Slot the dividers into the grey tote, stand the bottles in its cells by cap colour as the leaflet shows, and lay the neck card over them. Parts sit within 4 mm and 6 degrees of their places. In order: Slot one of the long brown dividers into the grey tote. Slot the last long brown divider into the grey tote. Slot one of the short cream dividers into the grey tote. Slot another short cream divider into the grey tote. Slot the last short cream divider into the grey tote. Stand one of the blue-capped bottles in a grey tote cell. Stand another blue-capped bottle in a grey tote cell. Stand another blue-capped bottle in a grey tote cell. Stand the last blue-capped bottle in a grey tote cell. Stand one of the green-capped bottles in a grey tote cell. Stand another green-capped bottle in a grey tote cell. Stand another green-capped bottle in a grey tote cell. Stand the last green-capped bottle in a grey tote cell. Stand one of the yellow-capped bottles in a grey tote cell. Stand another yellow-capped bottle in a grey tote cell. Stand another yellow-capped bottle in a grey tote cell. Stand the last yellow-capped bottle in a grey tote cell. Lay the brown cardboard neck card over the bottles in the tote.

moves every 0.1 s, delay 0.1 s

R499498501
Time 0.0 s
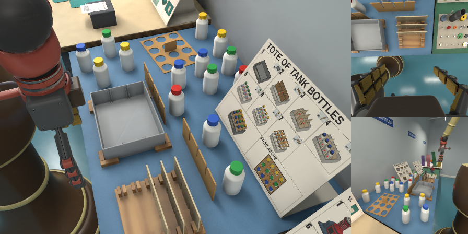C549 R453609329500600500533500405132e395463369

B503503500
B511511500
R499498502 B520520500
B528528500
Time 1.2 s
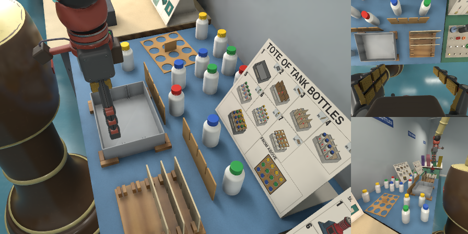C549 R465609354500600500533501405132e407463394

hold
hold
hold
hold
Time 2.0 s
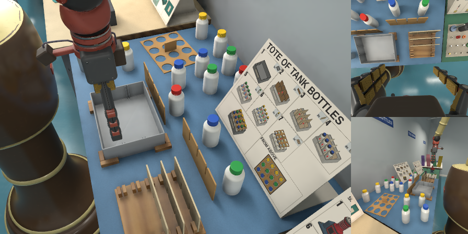C549 R468612356499600500524501403132e411465394

R520518510500518500464
R519517509500518499500
R517516509500518499464
R517515509500518499500
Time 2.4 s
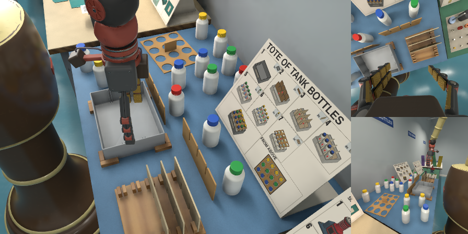C549 R477620359499600500501500400106e418470393

R517516509500518499471
R518516509500518499500
R517516508500519499478
R517515508500519499500
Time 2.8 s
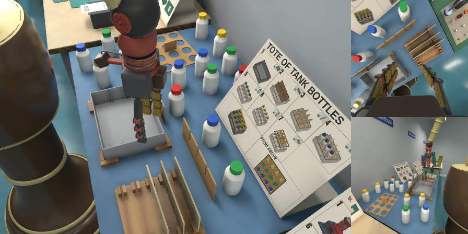C549 R486628362499600500470500405067e427478392

R517515508500518500482
R517514508500518500500
R517515508500518499481
R517515509500518499500
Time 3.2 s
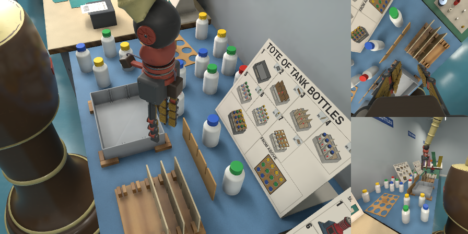C549 R493634365499600501448500415048e433483393

R516515509500519499482
R517514508499519499500
R517515508500518499500
R519516509500518499500
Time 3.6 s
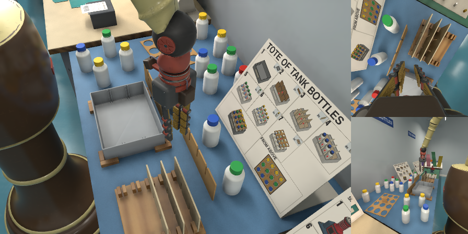C549 R501642368499600500426499432027e439490393

R519517509500518499500
R520517509500519499500
R519517509500518499500
R517515509500516499500
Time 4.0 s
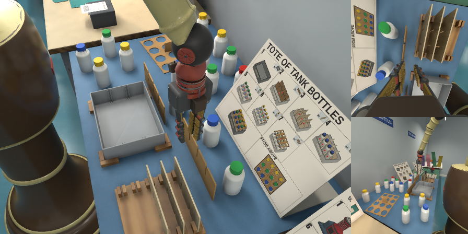C549 R511651372499600500409500458026e448501395

R513512507500513499500
R507506504500507499500
R502501502
hold
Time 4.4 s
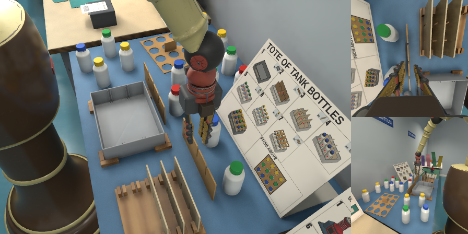C549 R515655374500600500405500469026e451505396

hold
hold
hold
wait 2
R498496501
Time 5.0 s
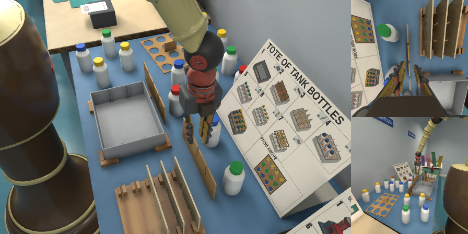C549 R515655374500600500405500469026e451505396

hold
R498497501
hold
hold
R499506501
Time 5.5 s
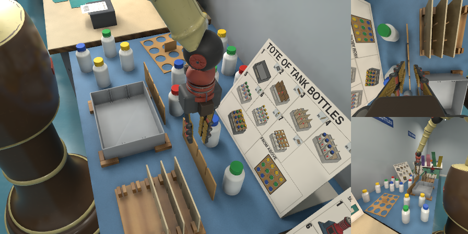C549 R515654374500600500405500469026e451504396

R500513501499500500500
R500518501
R501518500500500500474
R498517500
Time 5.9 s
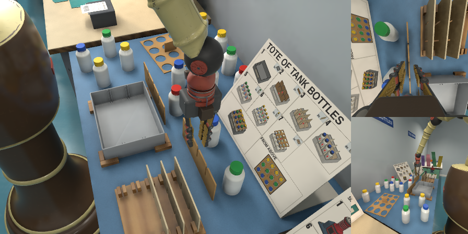C549 R515661374500600500405500469026e453510395

R498513500
R498507501
hold
R499498501
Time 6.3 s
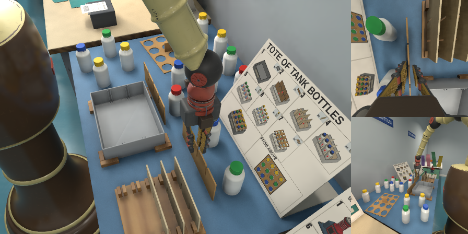C549 R515666374499600500405500469010e455514395

hold
hold
hold
R499487500
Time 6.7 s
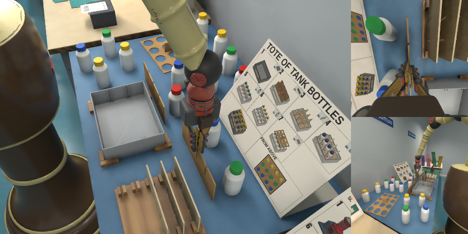C549 R515666374500600500405500469004e455514395

R498474501
R497460502
R492453506
R485451512
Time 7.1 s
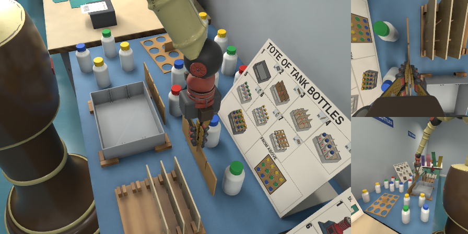C549 R515655374500600500405500469004e449502397

R477456520501500501500
R468467527
R463477531502501501500
R459487534
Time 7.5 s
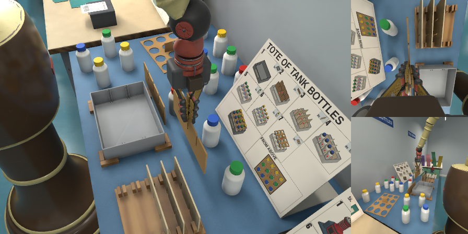C549 R504639384500600501405501469004e439486403

R458493535502500502500
R457498536
R458500536
R457503535502500501500
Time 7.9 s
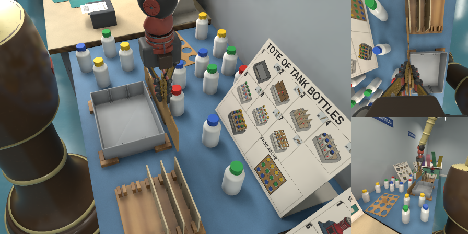C549 R487637399499600502405500469004e432478411

R458505535
R460509533
R464512530
R475514521502500500500
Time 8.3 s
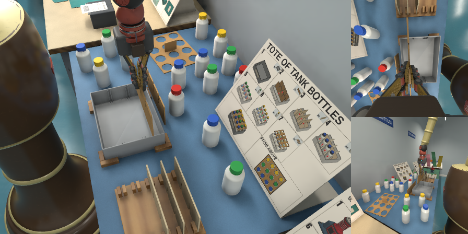C549 R471640413499600503405500469004e428476418

R485513512
R494507504
R497503501
hold
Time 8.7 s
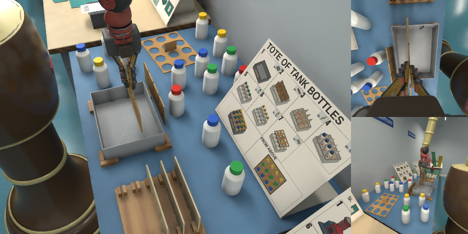C549 R465645418499600505405500469004e429478419

hold
hold
R500499500
R500502499500499500500
R501503498
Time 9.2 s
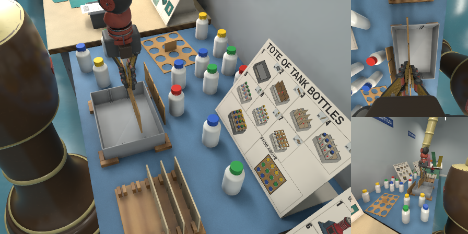C549 R466645418499600505405500469004e430479419

R501504498500499501500
R500504498
R499504499
R499503500
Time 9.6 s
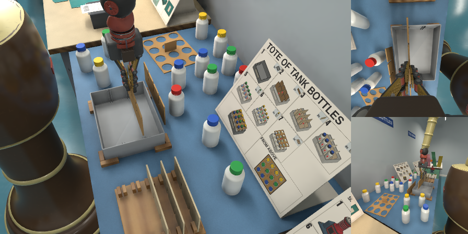C549 R466648417497600505405499468004e432481418

R499503500
R499503498
R500502497
R500501497
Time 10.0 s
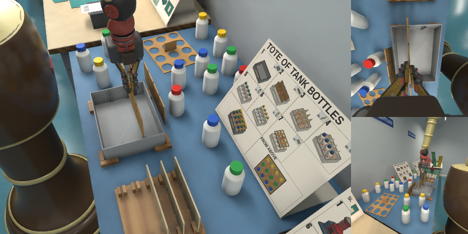C549 R466649417498600505405499468004e433482418

R499501499
R499502500499500499500
R499503501498500499500
R499503501497500499500
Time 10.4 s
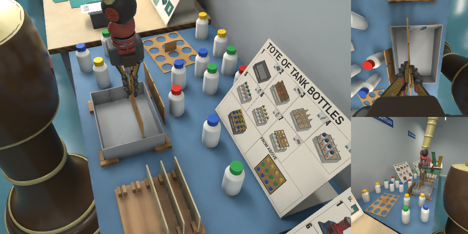C549 R466651416498600505405499468004e434483417

R499503501497500499500
R498504501
R498504501499500499500
R498504502499500499500
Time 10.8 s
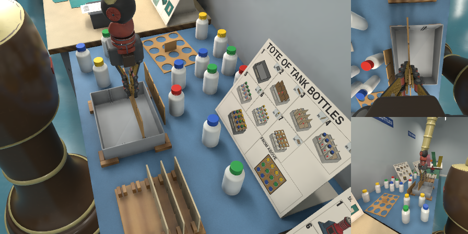C549 R466653417499600502405499468004e435484419

R498504502
R498504502
R499504501
R499504500
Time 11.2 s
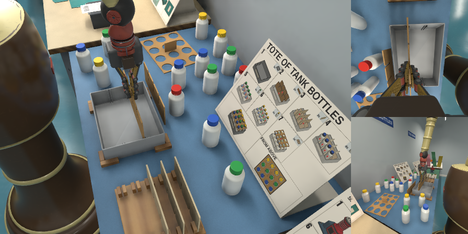C549 R466655418500600501405500468004e436486420

R498504500
R498504500
R499505500
R499505500
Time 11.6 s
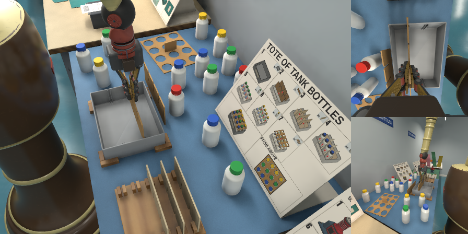C549 R466657418500600501405500468004e438488420

R499504500
R499504500
R499504500
R499504501
